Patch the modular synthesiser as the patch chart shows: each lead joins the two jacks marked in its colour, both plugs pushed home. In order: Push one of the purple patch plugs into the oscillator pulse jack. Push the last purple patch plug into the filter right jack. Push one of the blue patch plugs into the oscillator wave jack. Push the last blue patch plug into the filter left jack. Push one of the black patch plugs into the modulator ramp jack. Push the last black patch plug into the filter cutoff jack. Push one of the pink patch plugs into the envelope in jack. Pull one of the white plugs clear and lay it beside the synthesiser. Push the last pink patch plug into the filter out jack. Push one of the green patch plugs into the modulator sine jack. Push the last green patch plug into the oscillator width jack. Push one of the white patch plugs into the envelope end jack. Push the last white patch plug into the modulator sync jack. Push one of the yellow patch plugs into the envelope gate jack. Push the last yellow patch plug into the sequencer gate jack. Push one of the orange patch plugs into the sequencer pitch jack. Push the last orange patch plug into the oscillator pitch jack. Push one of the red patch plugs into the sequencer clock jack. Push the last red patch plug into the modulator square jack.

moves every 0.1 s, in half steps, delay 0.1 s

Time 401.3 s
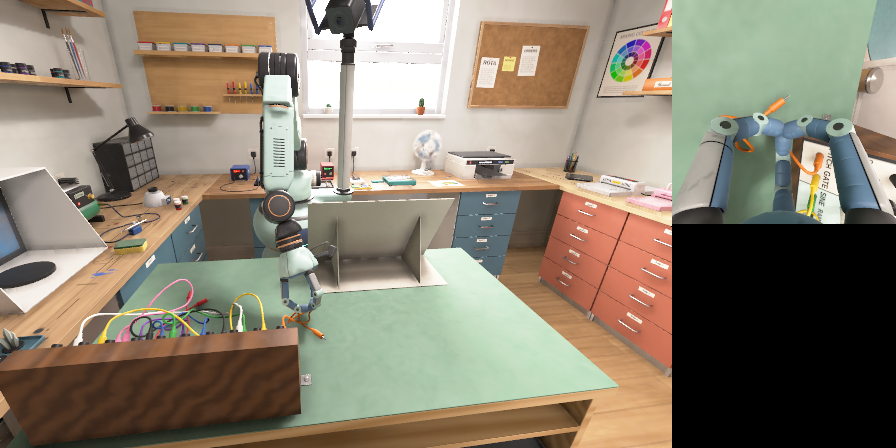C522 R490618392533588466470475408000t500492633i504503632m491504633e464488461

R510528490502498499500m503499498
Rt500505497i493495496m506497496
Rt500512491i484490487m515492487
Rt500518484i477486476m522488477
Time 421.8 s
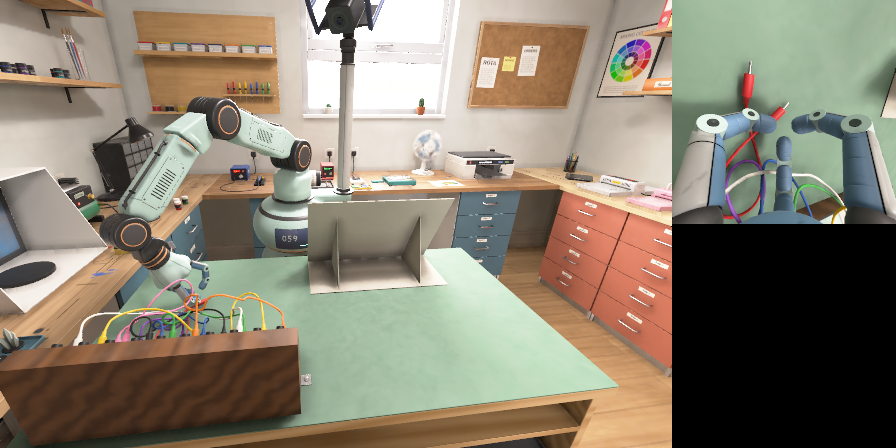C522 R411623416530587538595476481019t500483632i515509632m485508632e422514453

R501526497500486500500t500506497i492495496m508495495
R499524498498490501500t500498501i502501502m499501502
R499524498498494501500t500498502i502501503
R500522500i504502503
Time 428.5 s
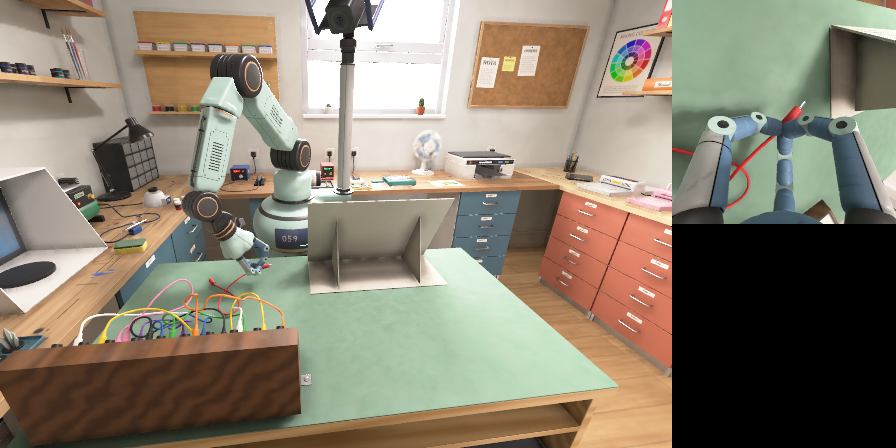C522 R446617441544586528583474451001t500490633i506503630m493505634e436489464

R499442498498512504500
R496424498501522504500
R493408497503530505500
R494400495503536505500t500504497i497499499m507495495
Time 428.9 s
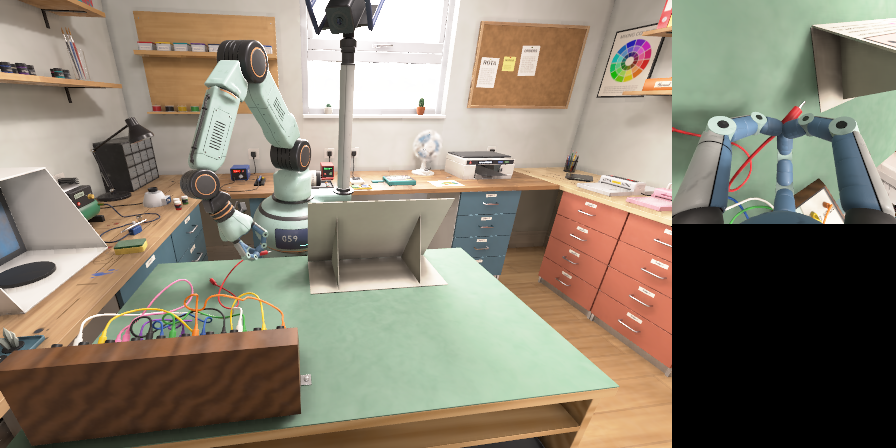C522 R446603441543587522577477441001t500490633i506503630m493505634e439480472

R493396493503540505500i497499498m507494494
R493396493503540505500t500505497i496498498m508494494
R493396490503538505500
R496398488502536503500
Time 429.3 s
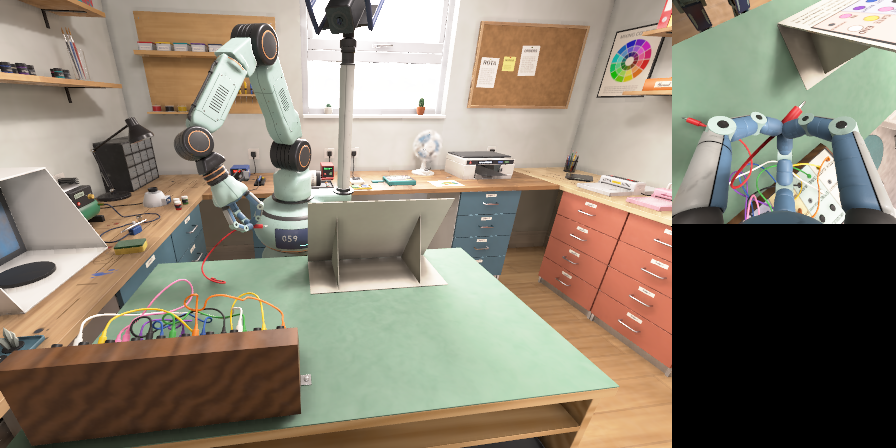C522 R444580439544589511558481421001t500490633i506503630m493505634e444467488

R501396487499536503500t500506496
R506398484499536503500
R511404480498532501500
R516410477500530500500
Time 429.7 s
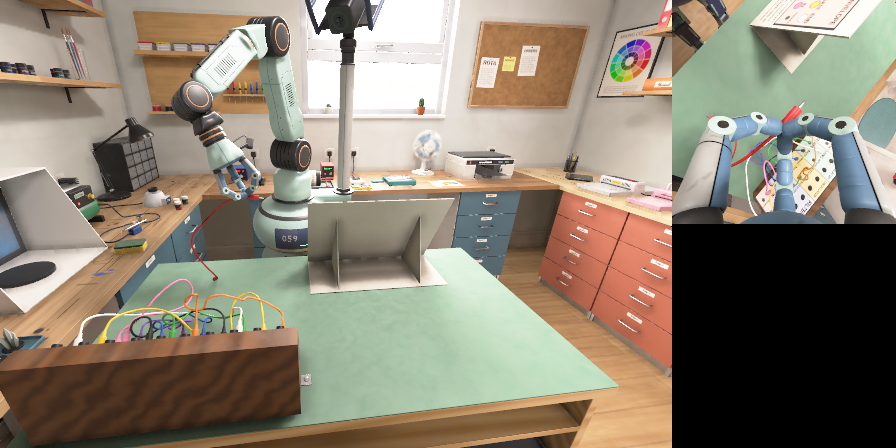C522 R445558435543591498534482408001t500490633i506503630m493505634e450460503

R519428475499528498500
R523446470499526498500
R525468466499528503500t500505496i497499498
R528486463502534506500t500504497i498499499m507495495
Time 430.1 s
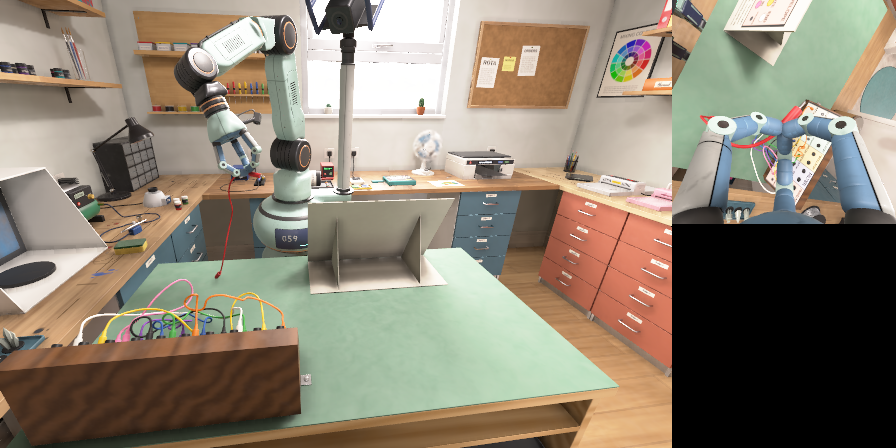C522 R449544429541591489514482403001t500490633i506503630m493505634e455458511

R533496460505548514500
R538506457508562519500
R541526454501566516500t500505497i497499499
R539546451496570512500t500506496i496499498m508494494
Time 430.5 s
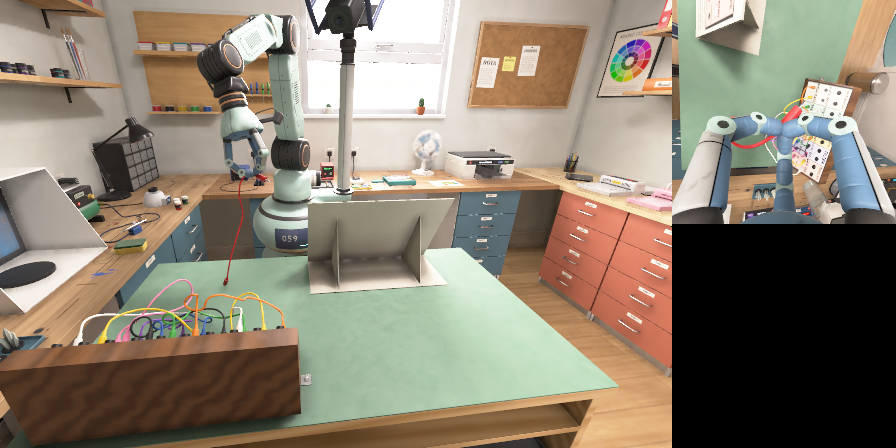C522 R456544420524595480478485404001t500490633i506502631m493505634e457457513

R536560453490568507500m508494493
R534572454484568501500i495498497
R532576456481562494500
R531574457480552489500
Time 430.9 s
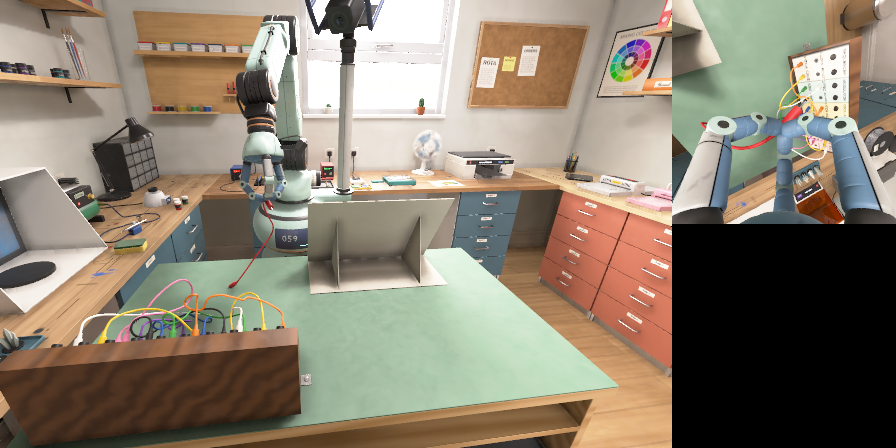C522 R464558409506593465435477428001t500490633i506503631m493505634e459458509

R523562462486536490500
R517546471493520493500
R510526486497510495500
Ri496499498m508495494
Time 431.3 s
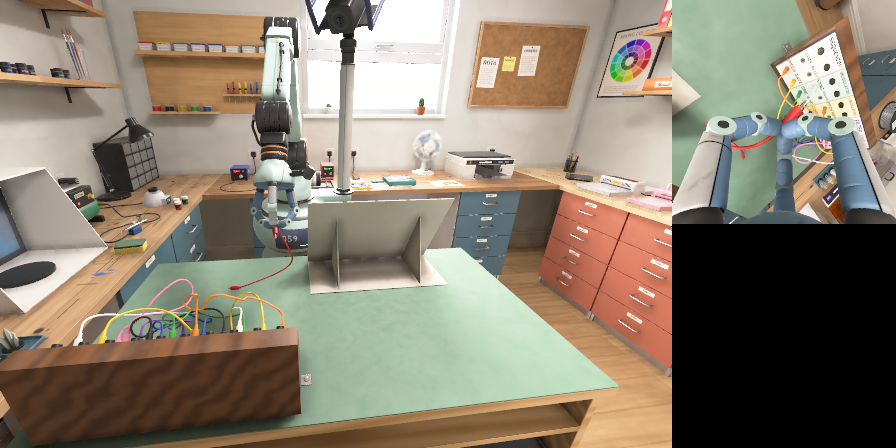C522 R468569401503590456419476447001t500490633i506502631m493505634e461461499

Rt500505497i497499499m507495495
hold
R499502498
R501512497
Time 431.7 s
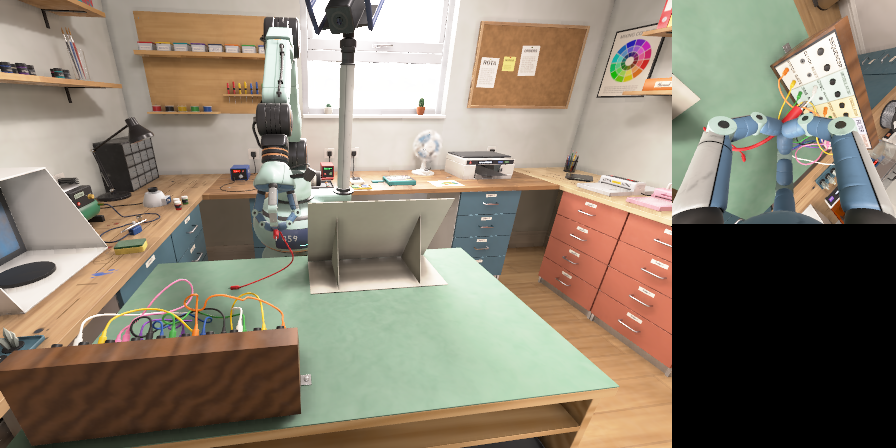C522 R469569401503590456418477447001t500490634i506503631m493505634e461461498

R501524494504498502500
R505536479512494506500
R511544460518490509500
R518546439523486516500
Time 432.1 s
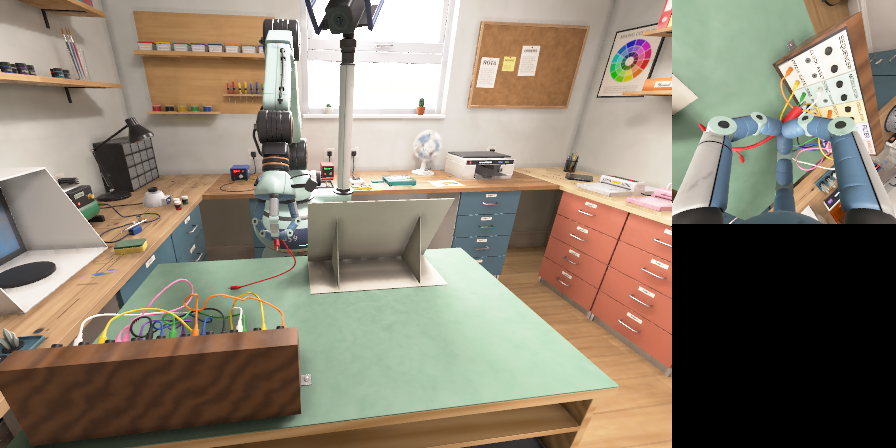C522 R469575398501592461421477444001t500490634i506503631m493505634e462464493

R524546425526482521500
R524550422525482526500i496499498m508494494
R524554422523482530500t500506496i496498497m508494493
R520556435521486530500i495498497m509494493
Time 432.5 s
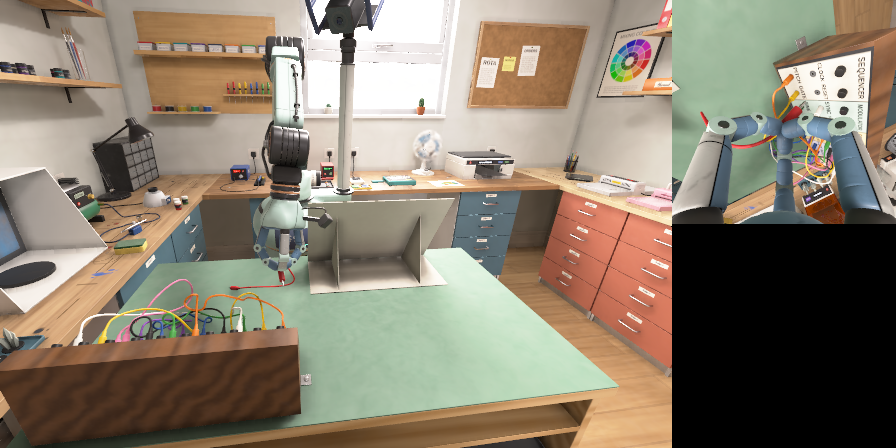C522 R474586383489597479433477430001t500490634i506503631m493505635e467478472

R516560450517490525500
R510552469511494516500
R506540484
R500522493t500505496i497499498m507495494
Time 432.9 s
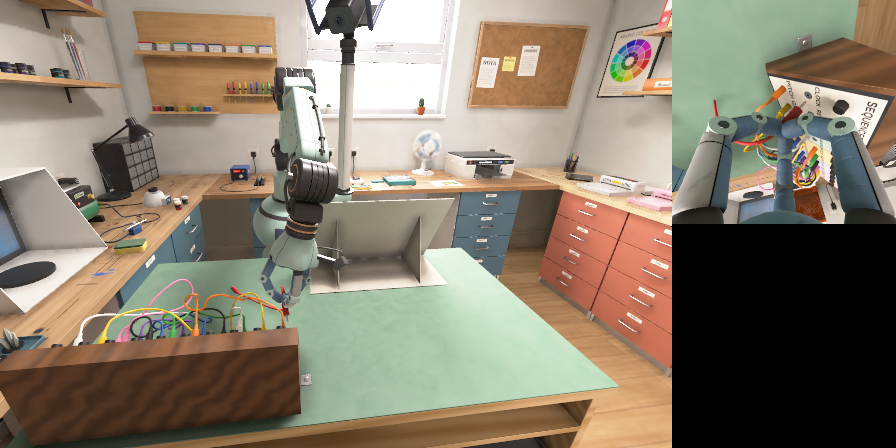C522 R476598374475596490441476423001t500490634i506502631m493505635e474496456

hold
hold
hold
R498506494
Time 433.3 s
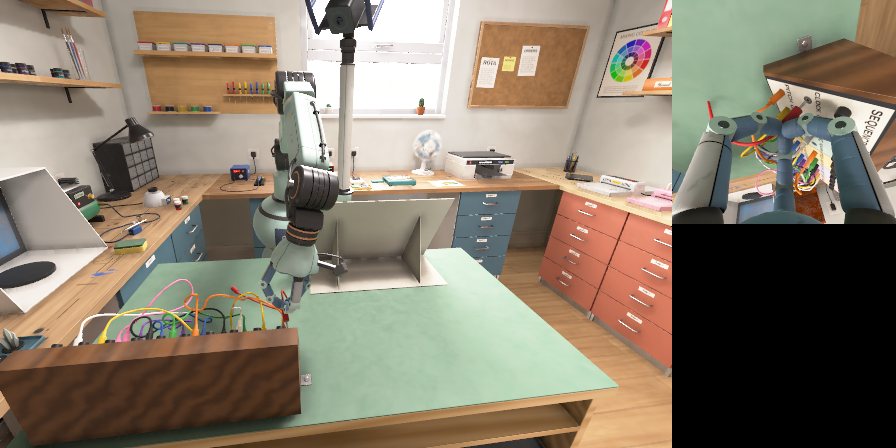C522 R476600373475596489441476423001t500490634i506503631m493505634e475499454

R496510491501502497500
R495508493
R498502497
hold
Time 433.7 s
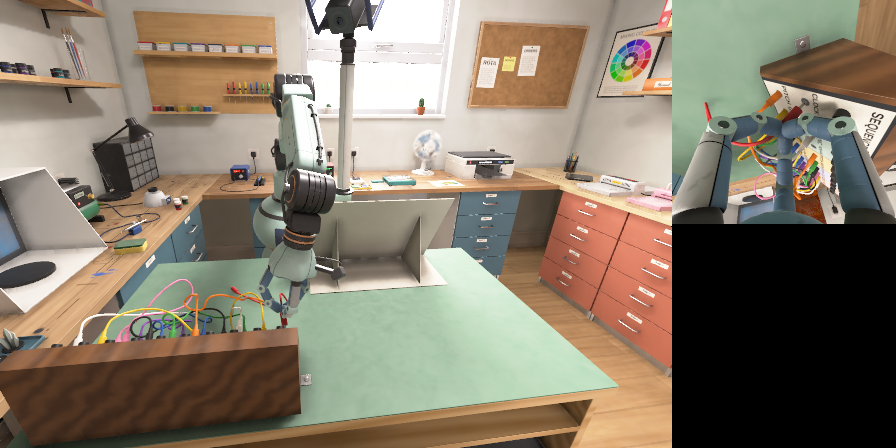C522 R475601372476596490440477423001t500490634i506503631m493505634e474500453

hold
R497506499
R492510498
R492510498
R493506497
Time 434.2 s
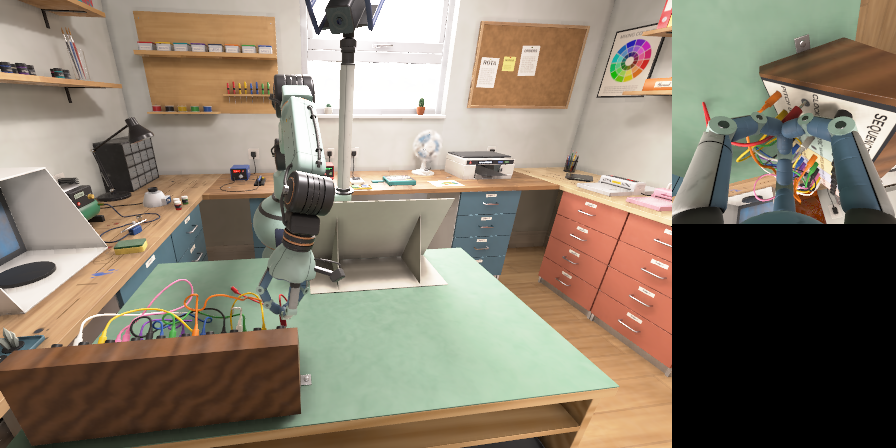C522 R475602372476596489440477423001t500490634i506503631m493505634e474501453

R494504499
R496504498
R505500494
R515498490
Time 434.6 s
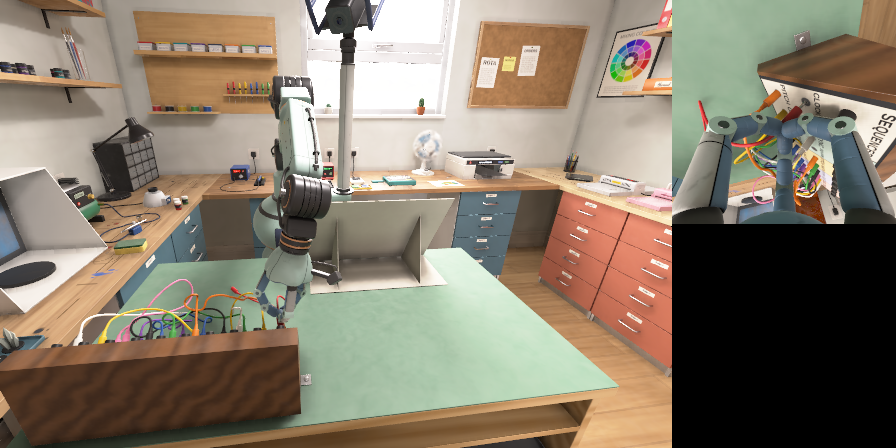C522 R474604371476596489440477423001t500490634i506503631m493505634e473502452

R515502490t500506496i496499498m508494494
R508506490i495498497m509494493
Rt500507496
R501504494t500507495i495498496m511493492
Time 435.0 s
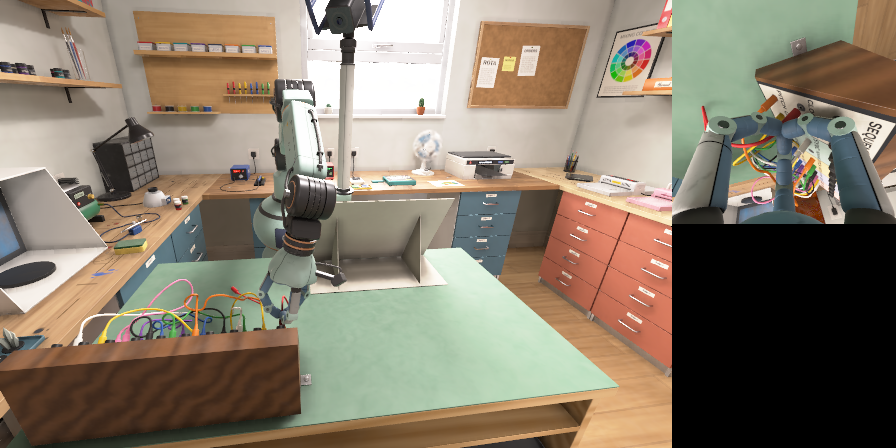C522 R476603370476596490440477423001t500490633i505502631m492505634e474504451

hold
hold
R501504494t500509494i492496495m513492490
R503506493t500515489i486492487m520488481
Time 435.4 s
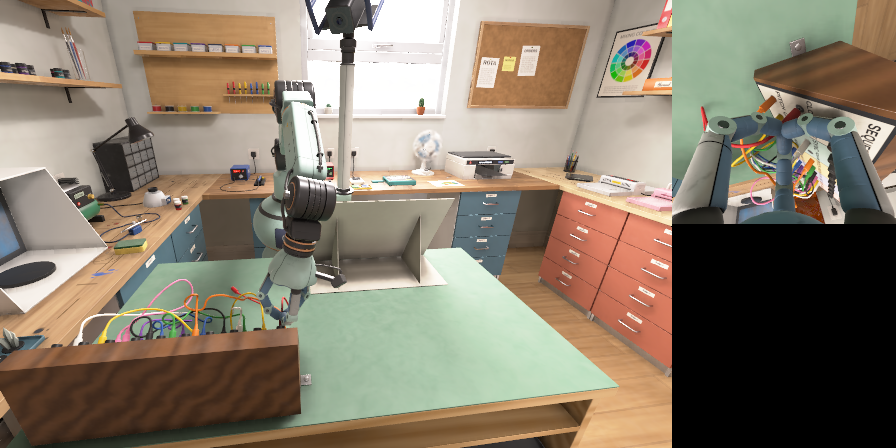C522 R476604369476596490440477423001t500490633i505502631m492505634e474504451

R502510489t500520483i480489479m526485472
R501514487
R502512489
hold
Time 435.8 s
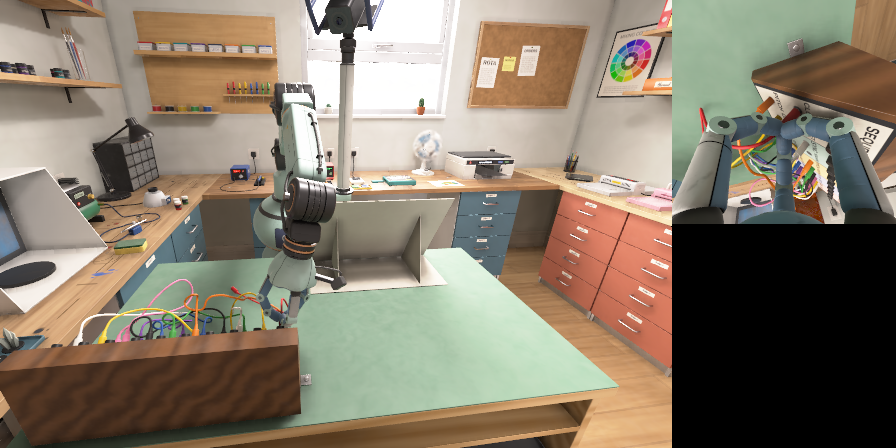C522 R476605368476596490440477423000t500490633i504502630m492505634e474505450

hold
hold
R502504499t500518485i482491482m524486475
R501500502t500510491i491496492m514492486
Rt500494499i507505500m497502496
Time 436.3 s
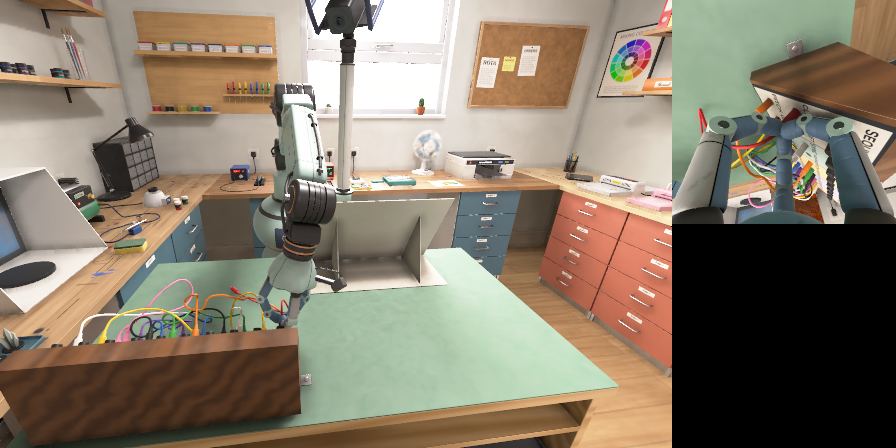C522 R476605368476596489440476423000t500490634i505502630m492505634e474506450

R501500502t500490500i513508502m490505498
Rt500488501i513508503m489506499
Rt500493500
Rt500498499i503502501m497502501
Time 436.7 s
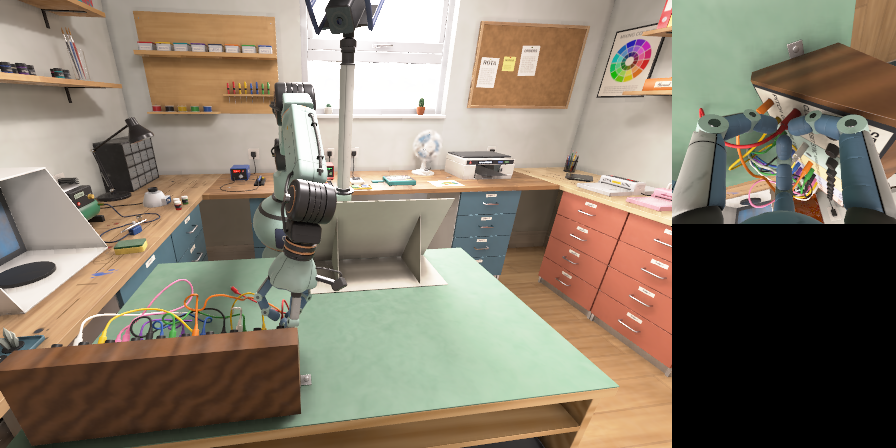C522 R476605368476596489440477423019t500481633i514508632m485509632e475505451

hold
Rt500501500m501499500
Ri502501501
hold
Ri502502501
R500498500
R506480501498498501500i503502501
R511458502498492501500
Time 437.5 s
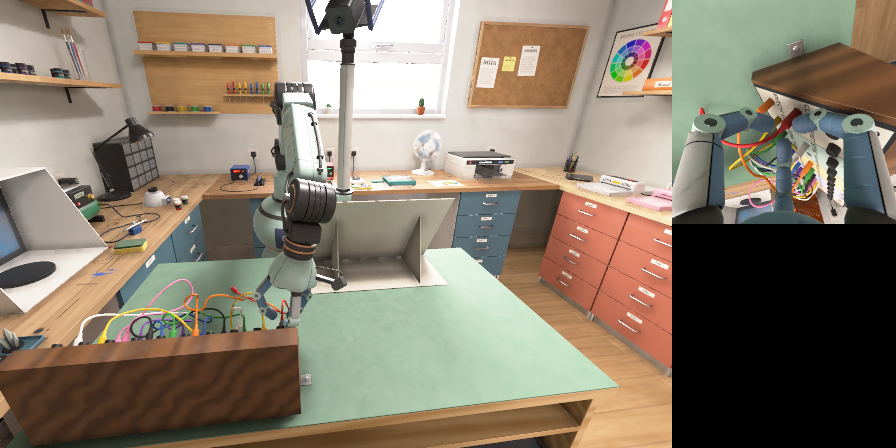C522 R476604368476596489440477423024t500480633i517510632m483510632e474505451

R513438508502466503500i500500501
R509430516508438509500i499499500
R498430528514426513500
R489436540517422515500
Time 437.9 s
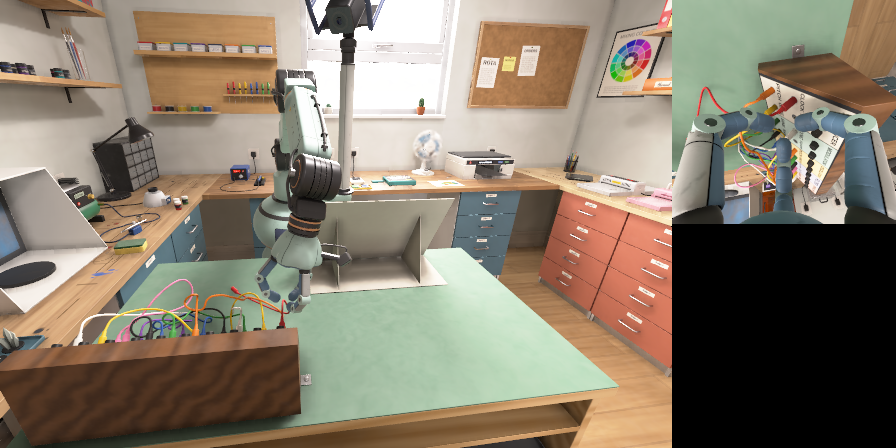C522 R478592370476596485462476410025t500480633i518511633m483510632e475496456

R479444551521420517500
R471456559527422518500i499499499
R461470563529424517500t500504498i494497496m505497497
R456484567531424517500t500501500i499500500m501500500
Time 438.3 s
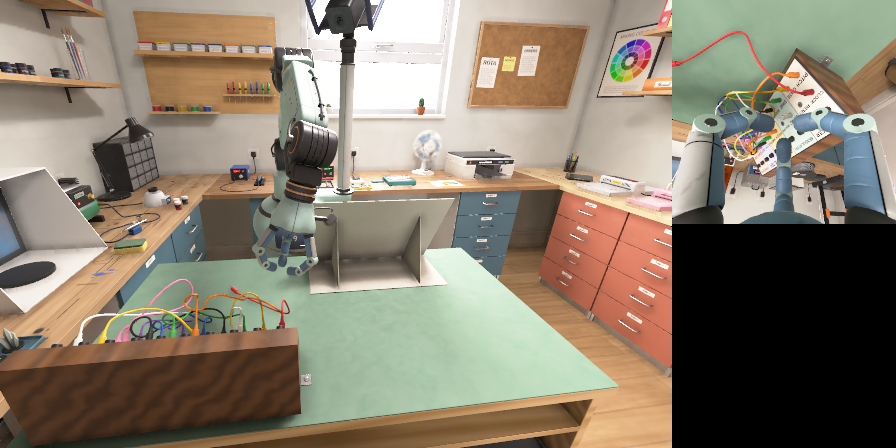C522 R474580381474595484521490403024t500480633i518510633m483510632e472483466

R456496567535426515500t500505497i493496496m507496496
R457508564536426514500t500499500i501501501m499501501
R455518561538428513500t500503499i495497498m505497498
R452526560541428510500t500499502i503502503m497502503
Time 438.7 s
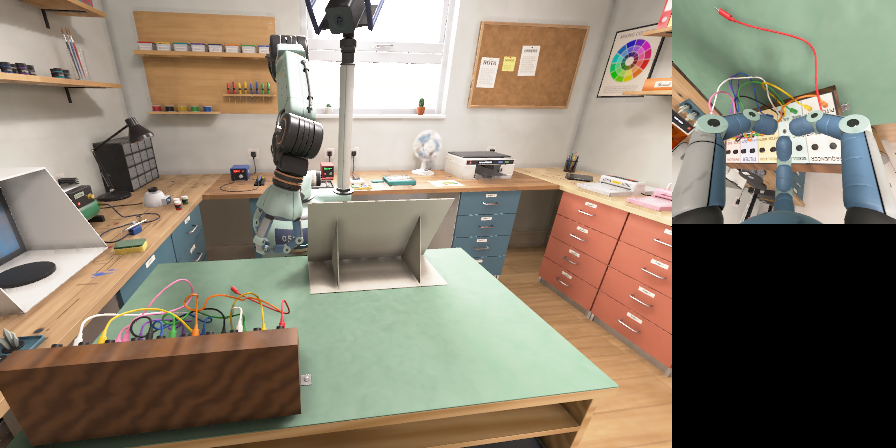C522 R464579395470595491571516431015t500483631i513507630m487507630e469476474

R455532558543428509500
R456536555543428506500
R457540554546428502500
R459544550546432500500t500499500i501500500
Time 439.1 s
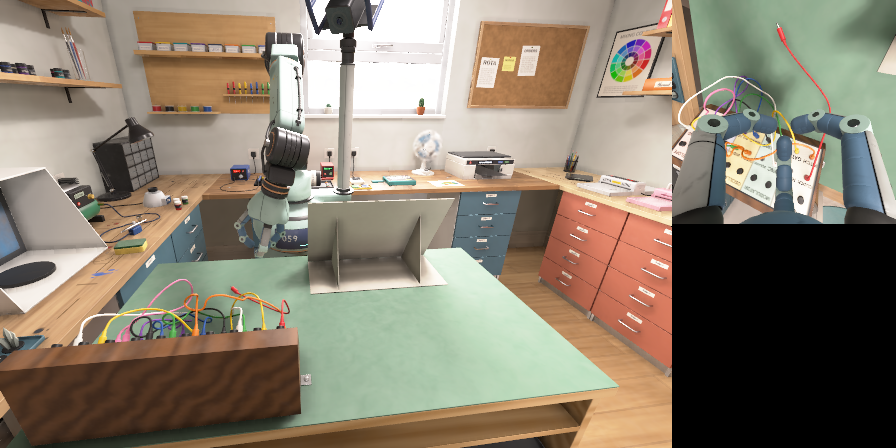C522 R454586408465594503593535486019t500483632i515509633m485509633e466475475

R460550547547432497500
R464552542547432494500
R464554540548432491500
R464558540548432489500
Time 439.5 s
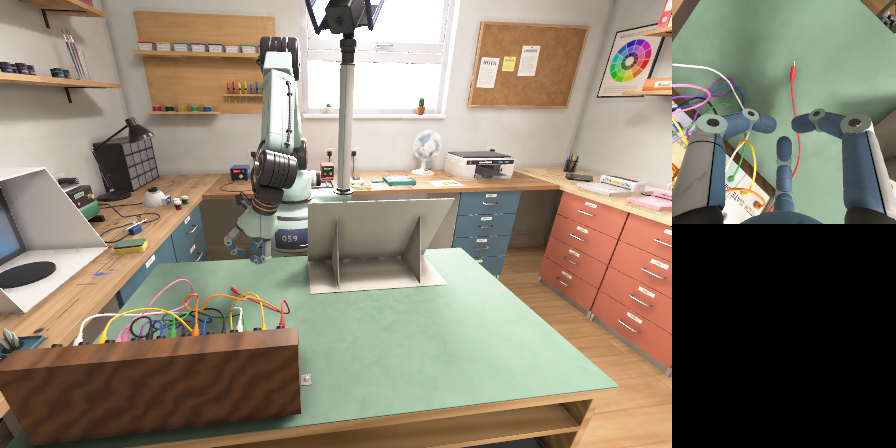C522 R445596419462591517585528545020t500482632i516509633m485509633e464478470

R465562537547432484500
R468562534546436482500
R473564531545438481500
R475560524541446481500
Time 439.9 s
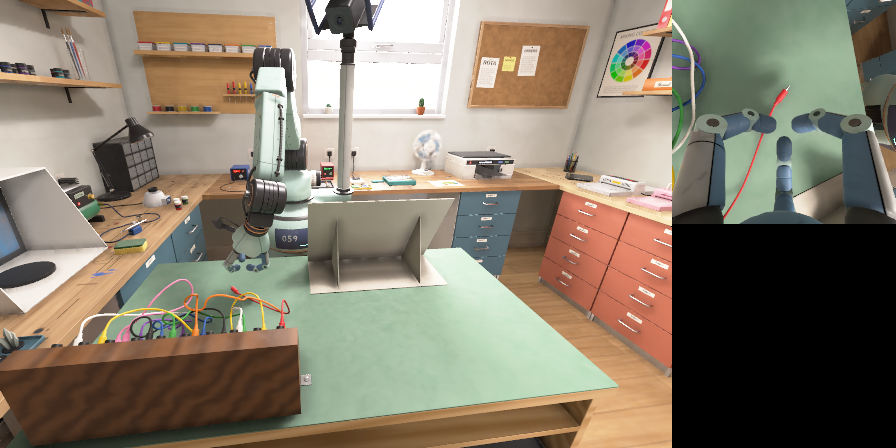C522 R437609427460587529553496585020t500482632i516509633m485509633e461486462

R481552518526470489500
R487542514514490495500
R495522506
R498506501500502500500
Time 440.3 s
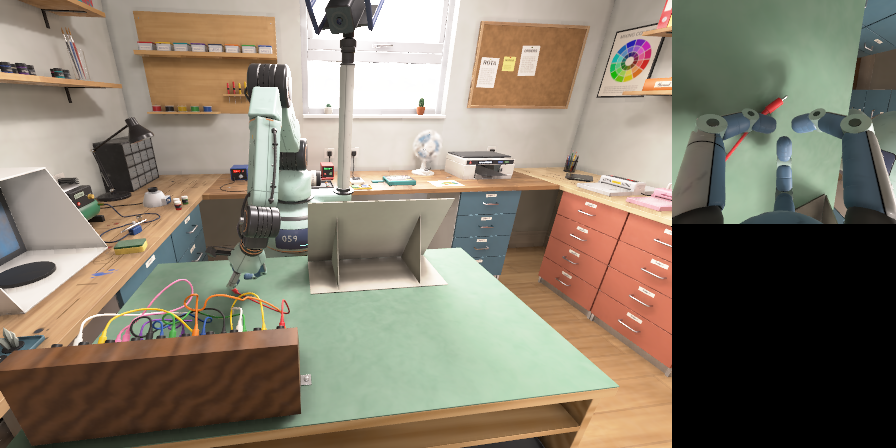C522 R433620432459583538529472592020t500482632i516509633m485509633e459496455

hold
hold
R492512498
R483526497
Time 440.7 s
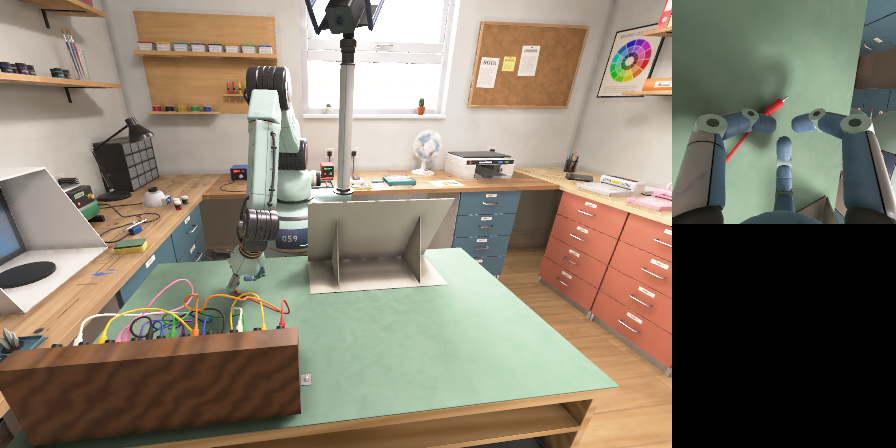C522 R433621432459583538529472591020t500482632i516509633m485509633e459496454

R482528495500502500500
R488526496
R494522499
R497520499
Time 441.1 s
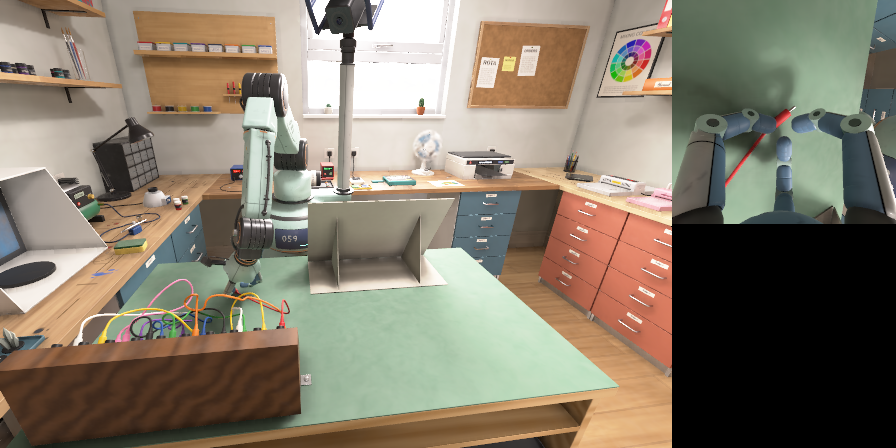C522 R430627431460583539530472591020t500482632i516509633m485509633e457501452

R499518498
R500518500
hold
R501506502
